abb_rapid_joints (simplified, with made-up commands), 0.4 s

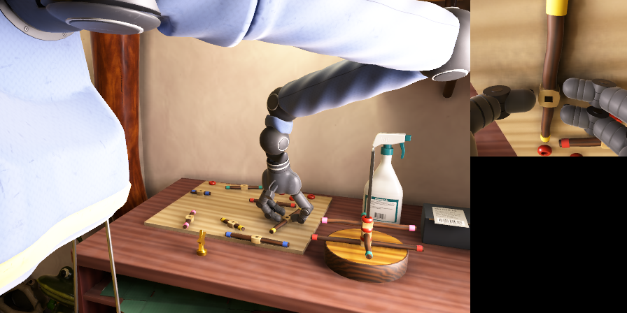R joints 80 42 -106 105 -63 -31 67, 769 -227 22, 32 -5 -95, 13 99 -1, 25, tips 0 -24 158, 15 23 160, -15 23 160. Torso joints 778. Base. Camera -331 -591 524, 87 42 -27, 43 -90 0
MoveAbsJ [80.0,41.9,-105.8,105.4,-63.0,-31.1,67.1], v10, fine, tool0;
g_MoveTo 25.2;
Set_thumb [0.0,-24.5,158.4];
Set_index [15.2,23.3,160.1];
Set_middle [-15.2,23.3,160.0];
Set_torso [777.7];
Set_base [0.0,0.0,0.0];

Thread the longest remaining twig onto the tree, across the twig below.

g_MoveTo 13.8;
Set_thumb [0.0,-19.5,158.5];
Set_index [15.2,15.6,160.1];
Set_middle [-15.2,15.6,160.0];
Set_base [0.1,0.0,0.0];
